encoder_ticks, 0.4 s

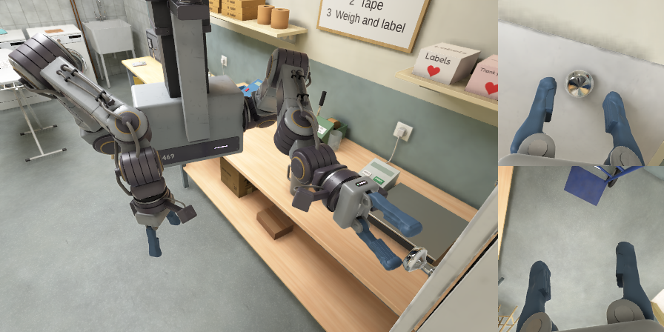R joints 157 16 35 113 34 -44 127, 366 -136 1332, 8 7 -99, 82 -57 2, 72. L joints 142 -3 22 73 25 22 88, 649 138 1531, 100 7 0, 0 0 -100, 52. Torso joints 740. Base. Camera 789 -122 1820, -73 30 -61, 36 93 2
3839,2225,2446,3339,2435,1548,3491,72,3662,2008,2298,2876,2336,2301,3054,52,740,0,0,2048

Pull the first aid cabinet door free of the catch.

3839,2225,2446,3339,2435,1547,3490,72,3575,1996,2277,2719,2294,2238,3009,12,740,0,0,2048
